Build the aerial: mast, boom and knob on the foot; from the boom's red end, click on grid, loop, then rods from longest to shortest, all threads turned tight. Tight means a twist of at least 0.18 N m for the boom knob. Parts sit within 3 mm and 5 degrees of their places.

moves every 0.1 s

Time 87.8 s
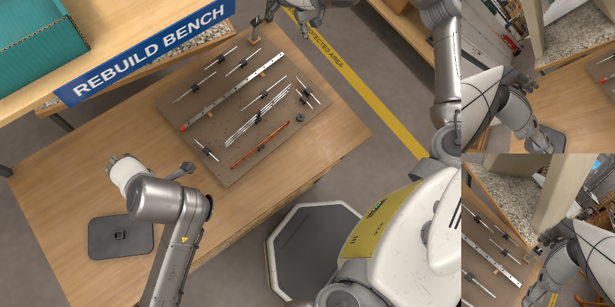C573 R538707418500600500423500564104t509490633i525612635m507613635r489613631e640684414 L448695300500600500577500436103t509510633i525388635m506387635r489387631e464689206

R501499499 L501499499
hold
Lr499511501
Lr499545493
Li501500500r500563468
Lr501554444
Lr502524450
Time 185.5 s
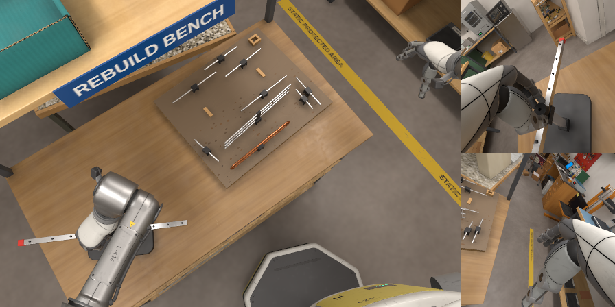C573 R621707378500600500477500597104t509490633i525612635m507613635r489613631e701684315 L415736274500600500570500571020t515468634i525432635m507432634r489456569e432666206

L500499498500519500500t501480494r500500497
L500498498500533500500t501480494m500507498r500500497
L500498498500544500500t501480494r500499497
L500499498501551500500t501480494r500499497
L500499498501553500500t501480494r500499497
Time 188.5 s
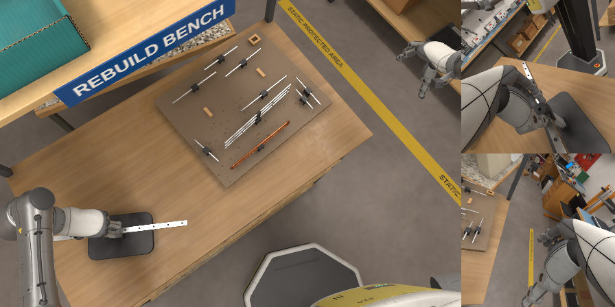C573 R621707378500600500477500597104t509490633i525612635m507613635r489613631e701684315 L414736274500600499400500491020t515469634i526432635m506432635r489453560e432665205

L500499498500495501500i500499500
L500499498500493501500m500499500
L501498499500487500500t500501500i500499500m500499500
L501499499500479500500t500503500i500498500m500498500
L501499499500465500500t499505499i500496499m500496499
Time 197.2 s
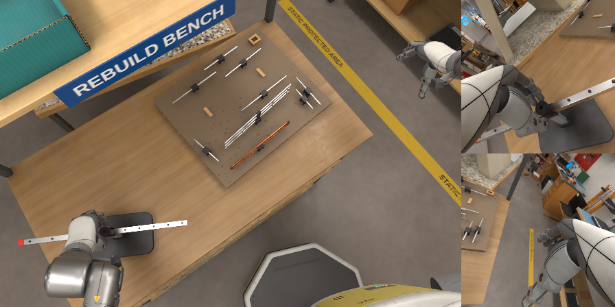C573 R621707378500600500477500597104t509490633i525612635m507613635r489613631e701684315 L414736273500600498536498407031t515473634i525426635m507425635r489457570e448650173

L503499500502466501500e499504498
L501499500501459501500
L501500500501451501500r500500501
L501498501501447501500
L501499500501446501500
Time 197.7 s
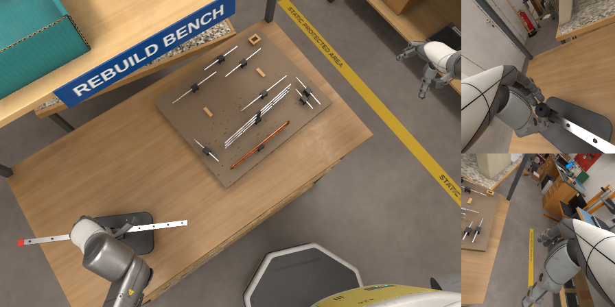C573 R621707378500600500477500597104t509490633i525612635m507613635r489613631e701684315 L414736274500600500593500462031t515473634i525426635m507425635r489457571e445654177

L501499500500446500500
L501499500499446500500
L501500500498446500500
L502500499498448500500
L503500499498463500500
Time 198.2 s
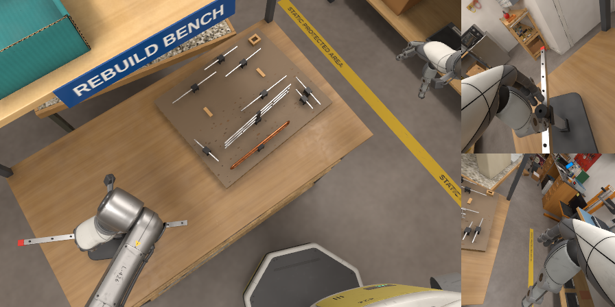C573 R621707378500600500476500597104t509490633i525612635m507613635r489613631e701684315 L414736274499600502585500553032t515474634i525426635m507425635r489457571e434665197

L502499499498478500500
L502499499498484500500e496505518
L502500499499486499500
L502499500499491500500
L501500499499496500500
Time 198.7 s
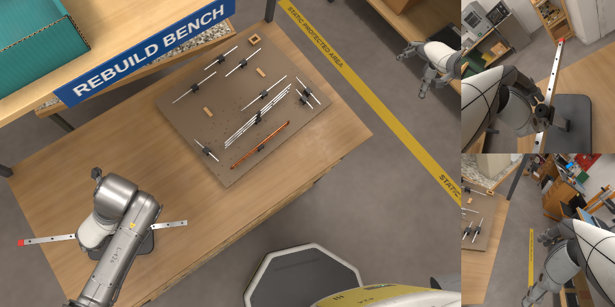C573 R621707378500600500477500597104t509490633i525612635m507613635r489613631e701684315 L414736274499600500570501571031t515473634i525426635m507425635r489457571e432667205

hold
hold
Lt500499500i500502500m500502500
Lt501496500i500505500m500505500
Li500505500
Lt500499500i500505500m500505500
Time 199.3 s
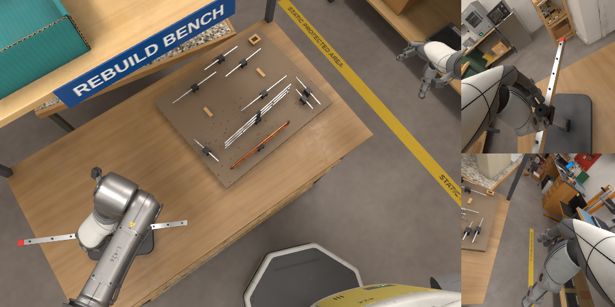C573 R621707378500600500477500597104t509490633i525612635m507613635r489613631e701684315 L414736274500600499570501572026t515472634i525430635m507429635r489457571e432667205

Lt500498500i500501500m500501500
Lt501492498i500502499m500502499r500500498
Lt501487497i499505498m499504498r500500497
Lt501489497i499504498m500503498r500500497
L500499499500503500500t501488497i499504499m500503499r500500497
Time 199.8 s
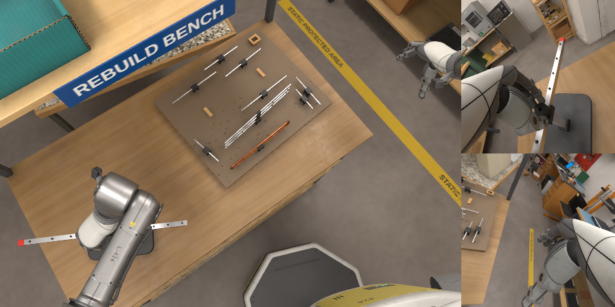C573 R621707378500600500477500597104t509490633i525612635m507613635r489613631e701684315 L415736274500600499570501571021t515470634i525432635m506432634r489457569e432667205

L500499499500515500500t501487497i499505499m500503499r500500497
L500499499501529500500t501485496i499506498m500504498r500500497
L500499498501541500500t501483495i499508498m500505498r500499497
L500499498500549500500t501483495m500506498r500499497
L500498499500553500500t501481494i499510497m500507498r500499497
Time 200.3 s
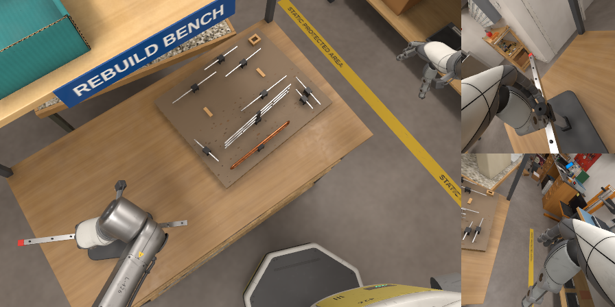C573 R621707378500600500477500597104t509490633i525612635m507613635r489613631e701684315 L415736274500600499597500524020t515469634i525432635m507433634r489456564e435663193

L500498499501554500500t501481495i499510497r500499497
L500498499501555499500t501481495
L500499499501555499500t501481494r500499498e522484464
L501499499501554499500t501482494r500498499
L501499498502553499500t501482494
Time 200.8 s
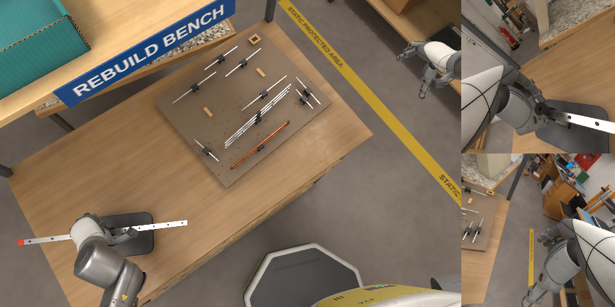C573 R621707378500600500477500597104t509490633i525612635m507613635r489613631e701684315 L414736274500600498568498427019t516468634i526431635m507433634r489454560e446654174

L501499498502545499500t501482494e511485496
L501498499501537500500t500483495
L500498499501533500500t500483495
L500499498501532500500t500483495
L501499498500532500500t500483495
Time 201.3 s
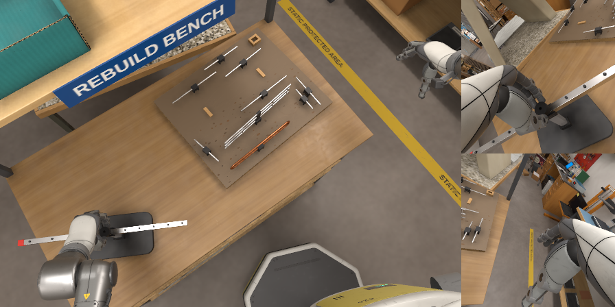C573 R621707378500600500477500597104t509490633i525612635m507613635r489613631e701684315 L414736274499600500510500400019t516467634i526431635m507432635r489453560e448651174

L501499498499535499500t500483495i498511497
L501499499499542499500t500484495
L502499499500549499500t500484495i498512496m499508497
L502499499499553499500t500484495
L501499499499554499500t500484495
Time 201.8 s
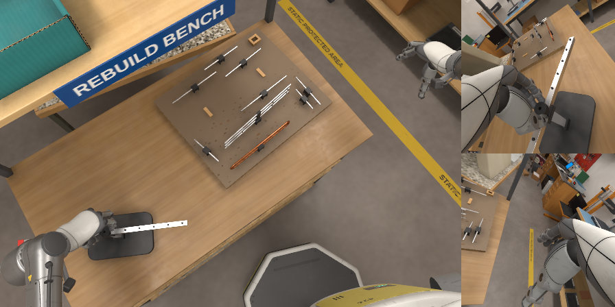C573 R621707378500600500477500597104t509490633i525612635m507613635r489613631e701684315 L414736274499600500434500425019t516467634i525431635m506432635r489453560e439660183

L501498499499554499500t500484495
L501498498499551500500t500484495
L502498498499543500500t499484495
L501498498498531500500t499484495
L501498498498517500500t499483495i499511497
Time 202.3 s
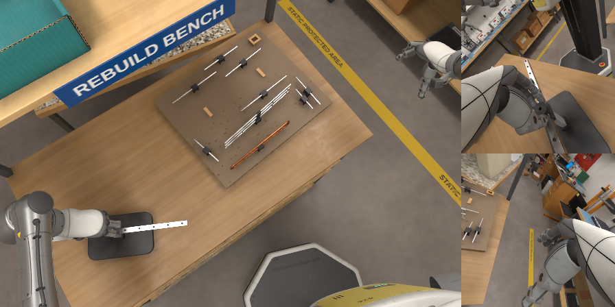C573 R621707378500600500477500597104t509490633i525612635m507613635r489613631e701684315 L414736274500600500401500490019t516468634i525431635m506433635r489453560e433666203

Lt499483495
Lt499483495
Lt499483495
L501499498500499501500t499488497i499508498m500505498
L501499498500498501500t500496499i500502499m500501499
L501498498500497501500t500500499i500499500m500499500
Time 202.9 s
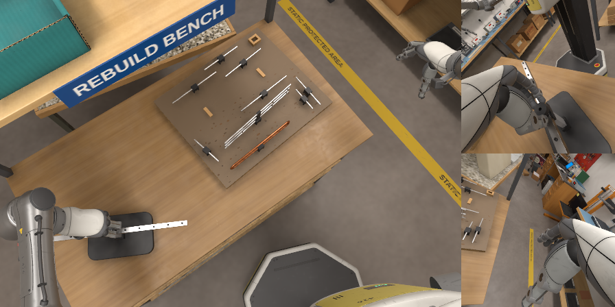C573 R621707378500600500477500597104t509490633i525612635m507613635r489613631e701684315 L414736274500600500400500492020t515469634i526431635m506432635r489453560e432666204

L500498497500495500500t500500499
L500499498500491500500t500500499i500499500m500499500
L501499498500484501500t500501500i500499500
L501499498500476501500t499503501i500496500m500498500
L501499499500463500500m500497500
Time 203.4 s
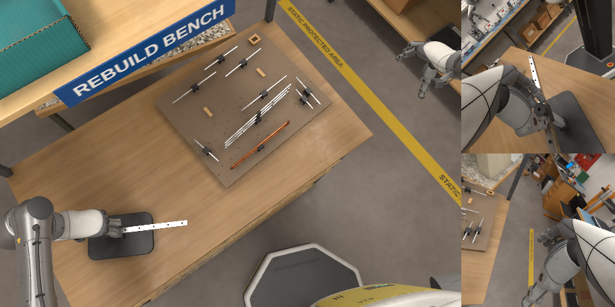C573 R621707378500600500476500597104t509490633i525612635m507613635r489613631e701684315 L414736274500600499403499476024t515470633i526429635m506430635r489453560e433665199

L501499499501451500500t500502500
L501498499501445501500m500498500r500501502
L501498498501445501500r500502505e519488455
L501498499502447501500m501499500r500501506
L501498500502449501500r500501506
